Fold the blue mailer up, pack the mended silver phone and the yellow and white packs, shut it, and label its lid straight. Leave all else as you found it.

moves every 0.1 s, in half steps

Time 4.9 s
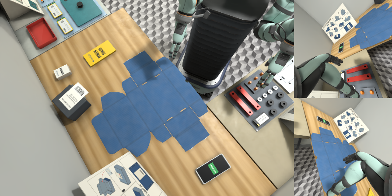C571 R526673366500600500455500411081t513490603i518589604m503590605e545682436 L607669329500600500545500589081t513510603i518411604m503410605e628682393

R501498502 L501496502
R501494502e479498503 L500494502e519500490
R500486502e444488510 L500486502e553498473
R500478502e421476514 L501478502e579488463
R501474502e410462518 L501474502e590478457
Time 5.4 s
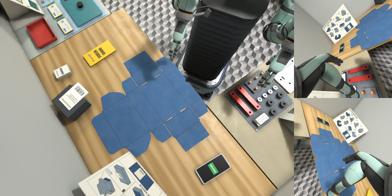C571 R526670366500600500455500411081t513490603i518589604m503590605e535680438 L607666329501600500545500589081t513510603i518411604m503410605e637681388

R501474502e406454517 L501474502e597468455
R500478502e418452516 L501478502e586464458
R500486502e453468509 L501486502e551474477
hold
hold
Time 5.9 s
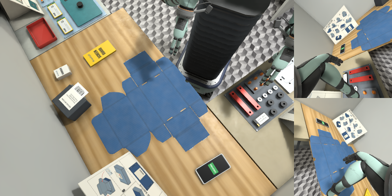C571 R526667366500600500455500411081t513490603i518589604m503590605e519670440 L607662329500600500545500589081t513510603i518411604m503410605e654674381

hold
hold
hold
B500500499
B504502493
B510506482
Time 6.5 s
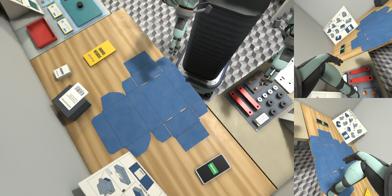C571 R525666366500600500454500411081t513490603i518589604m503590605e519671440 L606662329500600500546500589081t513510603i518411604m503410605e653674379

B517510468
B523513456
B529516445
B534519437
B538520431
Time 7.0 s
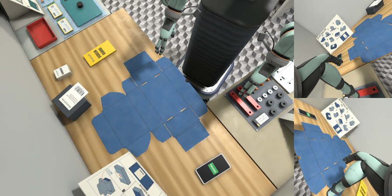C571 R511667366500600500439500421081t513490603i518589604m503590605e518671440 L584662315500600500561500579081t513510603i518411604m503410605e639674356

B540521427
B540521425
B539521427
B537520432
B534518438
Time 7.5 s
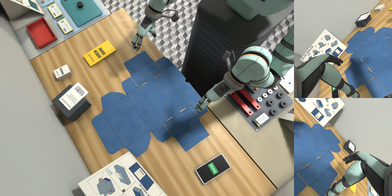C571 R490667370500600500420500440081t513490603i518589604m503590605e517671440 L546662302500600500580500560081t513510603i518411604m503410605e610674327

B528515447
B522513458
B516509470
B509505483
hold
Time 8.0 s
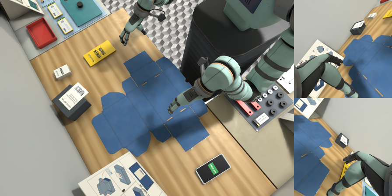C571 R479667375500600500412500452081t513490603i518589604m503590605e517671441 L525663299500600500588500548081t513510603i518411604m503410605e593674315

hold
hold
hold
hold
hold
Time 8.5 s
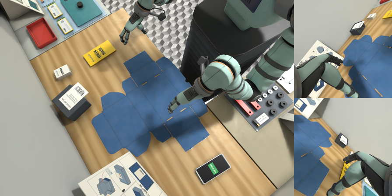C571 R480667376500600500412500452081t513490603i518589604m503590605e516671441 L525662300500600500588500548081t513510603i518411604m503410605e593674315

hold
hold
hold
Ri499500500m500496500
Ri498500500m500476497
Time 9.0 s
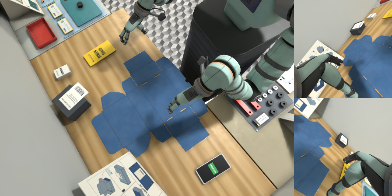C571 R480667376500600500412500452081t513490603i518589604m503589605e516671441 L525662300500600500588500548081t513510603i518411604m503410605e593674315

Ri496500500m501455480
Ri496500500m501454466
Rm501471462
Rm501489478
hold
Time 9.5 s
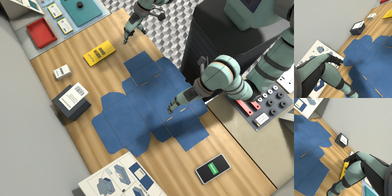C571 R480667376500600500412500452060t513489603i513588604m505537567e516671441 L525662300500600500588500548081t513510603i518411604m503410605e593674315

Rm500499495
Rm500500496
R507506496
R525526481501502502500
R554550463503504507500e534520496
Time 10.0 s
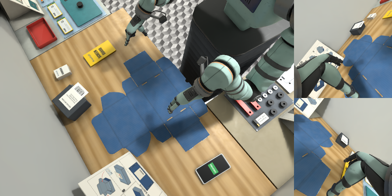C571 R481668375500600500412500452060t513489603i513588604m505537563e518672441 L525662300500600500588500548081t513510603i518411604m503410605e593674315

R582568447499502512500e552528496
R607574437494498515500e562532498
R624566437490492518500e566530499
R627548441485488519500e566524501
R614528453484486517500e555518501
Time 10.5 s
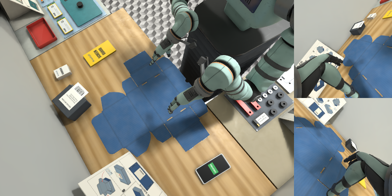C571 R510687358485599494415484450060t513489603i513588604m505537563e535679440 L525662300500600500588500548081t513510603i518411604m503410605e593674315

R583514468487488511500e538512503
R544506486492492506500e518506502
hold
hold
R500496502
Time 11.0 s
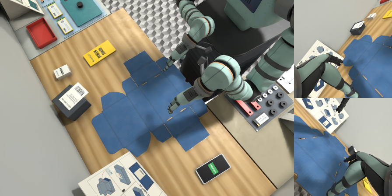C571 R522690353479597487419476446060t513489603i513588604m505537563e540681440 L525662300500600500588500548081t513510603i518411604m503410605e592674315

hold
hold
hold
R501496502
hold
R501496502
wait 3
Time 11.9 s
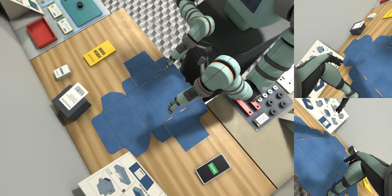C571 R522689353480597487419476446060t513489603i513588604m505537563e540681440 L525662300500600500588500548081t513510603i518411604m503410605e593674315

L497500505500506498500
L489508514499522494500
L478520524496542489500
L470532532497562485500
L466540539498580483500e493480468
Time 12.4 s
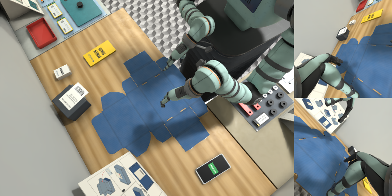C571 R522689353480597487419476446060t513489603i513588604m505537563e540681440 L520668305510599496599491512081t513510603i518411604m503410605e592672312

L466546541501590486500e492476463
L469550536505594489500e493472461
L474548531509592496500e493470459
L480544522514584503500e495470460
L483538510514570509500e496472464
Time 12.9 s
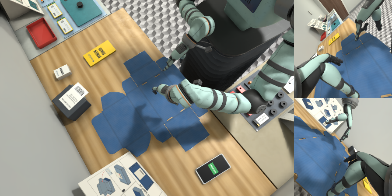C571 R522689353480597487419476446060t513489603i513588604m505537563e540681440 L512682312510599493575488435081t513510603i518411604m503410605e590664301

R501496502 L485530501516554512500e497474470
L489522495513538513500e497480477
L491512494509524512500e498486483
L494506499504512507500e498492491
hold
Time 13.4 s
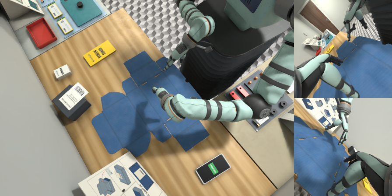C571 R522689353480597487419476446060t513489603i513588604m505537563e540681440 L509687311501600500556500417081t513510603i518411604m503410605e589659295

hold
L501496502500500500500
hold
R501500502t500503501i500497501 L502504500t500497501i500503501m500503500
R505506505t500508501i500492498 L500534502t500495501i500505501m500505500
R508512508t500511497i500488493 L499562504m500505500
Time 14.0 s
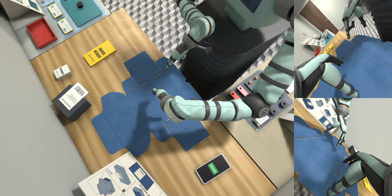C571 R522690353480597487419476446055t513492604i513584605m505537563e540681441 L509691311500600500555500417081t513508604i518414605m503413605e590661296

R508516508t500512493i500488489 L501572502t500498500m500502500
R508516508t500511488i500491488 L501568502t500492502i500506501m500504500
R508516508t500508490i500497494 L501552502t500499500i500501500m500501500
R509516506t500504493i500497496 L501532502m500501500
R509516506t500502499i500498499 L501522502
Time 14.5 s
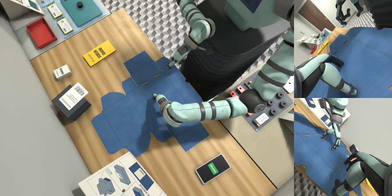C571 R524695355479597487419476446032t513509592i513569592m505537563e541681444 L509707311500600501555500417073t513504605i518418606m504417605e590665302

R511516507t500508500i501491498m500500498 L501518502
R508516508t500502499i499500500m500500499 L502518500
R504518507t500500498m500500501
R503518503i499504500m500500501 Lm500498502
R504518501e494500507 Li500499500
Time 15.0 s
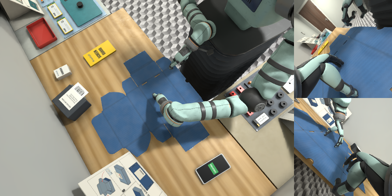C571 R527701357479597487419476446029t513510591i513568592m505537563e541682446 L508707312499600501555501417074t513505604i518418605m504418604e590666303

R502518500e492498506 Lm500497502
R500518502e494500507
R500518502e497500505 Lt500499501
R500518500e497500505
Lm499496502
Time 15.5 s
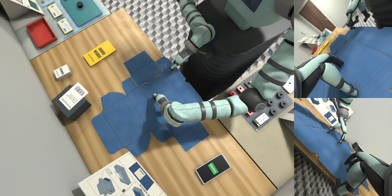C571 R527706357479597487419476446030t513510591i513569591m505537562e540681448 L508707312499600501555501417074t513505605i518417606m504418604e590666303

Lt500499500
R498498500 Lm499495503
hold
Lt500499499
R498498500 Lm499495502
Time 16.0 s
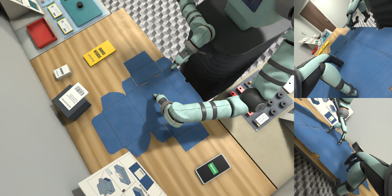C571 R527706357479597487419476446030t513510591i513569591m505537562e540681448 L509707312498600501555502417074t513504604i518417605m504418606e590666302

R496498499
R495500497 Lm499495501
hold
R496498499 Lm499494501
Lt500499501
hold
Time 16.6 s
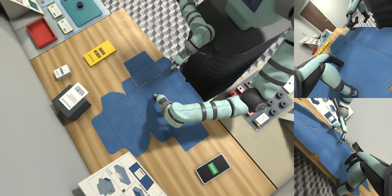C571 R527706357479597487419476446030t513510591i513569591m505537562e540681448 L509707311498600501555502417074t513504604i518417605m503417606e590666302

R494506499500500498500
R491518496501500496500 L500524500
R489522493
R487516493500500498500
R485508492 Lm499493500
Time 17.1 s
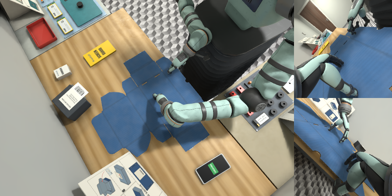C571 R525710356481597487419477446030t513510591i513569591m505537562e538681447 L509707312498600501555502417074t513504605i518417605m504418606e590666303

R484502490
R486498491497500505500
R489492495488500518500
R493488496483500527500e485496513 L500524500
R495486497481500530500t500503499 Lt501500500
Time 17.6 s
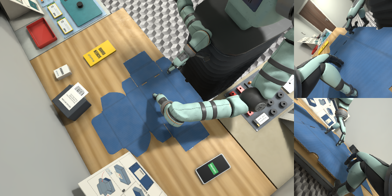C571 R524709355467592479423461449033t513507591i513569591m505537562e536680448 L509707312498600500555501417074t512504605i518417605m503418605e590666303

R494482499480500532500t500504499 Lm500492501
R496480499480500532500 Lm501492501
R497480497481500528500t500504499
R495478497485500521500t500504499
R493476494491500514500
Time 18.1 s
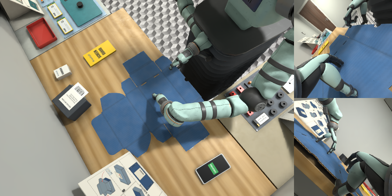C571 R524703355447577465436437457031t512509591i513569591m505537562e536680450 L508707312498600500556501417075t512505604i518417605m502417605e590666303

R488474491t501504499e487496493 L502524499499502496500t502499501m502492502
R484472490497500503500
R480470487 Lm503492501
R475468484500502498500t502503499 Lt502500500
R468470480506502491500t502503499 Lt501499500i500502500m502498500
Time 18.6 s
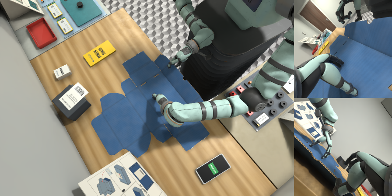C571 R521695353447577465436436457029t512511590i513569591m505537562e533680449 L508707312498600501556502417074t512504605i518417605m502417605e590666303

R463476475509500486500 Lt500493501i500506501m502503500
R461480474510500482500 Lt501486502i500510502m501505501
R459482474512500482500t501500500e480492471 Lt501487502i500507501m501504501
R457486472512500482500t501499500e477490466 Lt500491501i500505500m501503501
R455494471513500480500e482488465 Lt500492501i500504500m501502501
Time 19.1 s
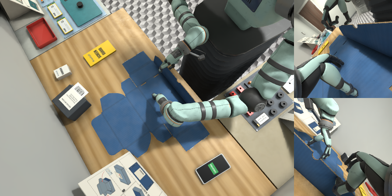C571 R511691347461588474427453451028t514512590i513569591m505537562e529678442 L508707312499600501555501417074t512505605i518419606m502418604e590666302

R455504471513500478500t500499500e483488465 Lt500493501i500503500
R455512471513500478500t500499500e483486465 Lt500494501i500502501m501501501
R457520473513500480500t500499500e483486467 Lt500495501i500501501
R463522475510500484500t499499500e482486473 Lt500496500m502500501
R468524480t499499500 Lt500497500i501500500
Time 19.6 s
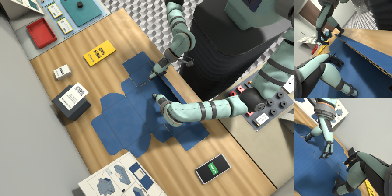C571 R502696340477596485420472447030t514510591i513569591m505537562e525674433 L508707312499600501555501417074t512505604i517419606m502417604e590666302

R473524483 Lt500498500
R478524489500500500500
R483520492t499499500 Lm501500501
R487520495
R487522495 Li500499500
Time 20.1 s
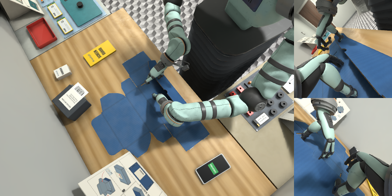C571 R499699338478596485420473447030t513510591i513569591m505537562e523672431 L509707312498600500556501417074t511505604i517418606m502417604e590666303

Lt501499501
R494510501
R506492508
R521476517497500505500 Lt501499500
R539464528491500514500e519516531 Lt500497500i500501500
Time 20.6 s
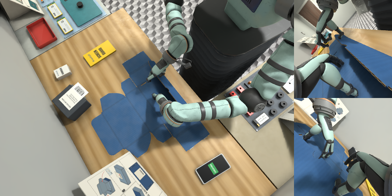C571 R502696340476596483420470448030t513510591i513569591m505537562e525674432 L508707312499600501555501417074t513505605i518418606m502417604e590666302

R550464532487500522500e520516538 Lt500496500m501501501
R550474532486500523500
R538486523489500520500 Lt500497501m501500501
R518494510493500511500 Li499500500
Lt500498501
